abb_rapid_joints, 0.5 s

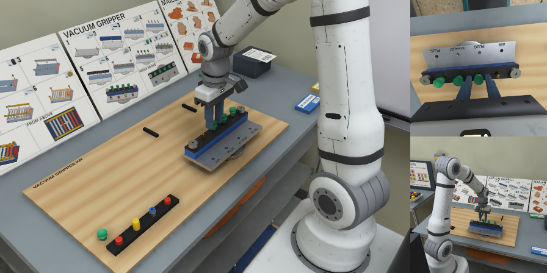R joints 16 14 121 0 45 -15, 468 -115 107, 0 0 -100, 0 100 0, 30. Torso joints 435. Base. Camera -35 549 680, 50 -62 -60, -78 -63 1
MoveAbsJ [15.7,14.1,120.6,-0.1,45.3,-15.4], vmax, fine, tool0;
g_MoveTo 29.8;
Set_torso [435.2];
Set_base [0.0,0.0,0.0];

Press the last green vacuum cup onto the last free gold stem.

MoveAbsJ [3.8,10.1,122.1,-0.1,47.7,-3.4], vmax, fine, tool0;
g_MoveTo 37.8;
Set_base [0.1,0.0,0.0];
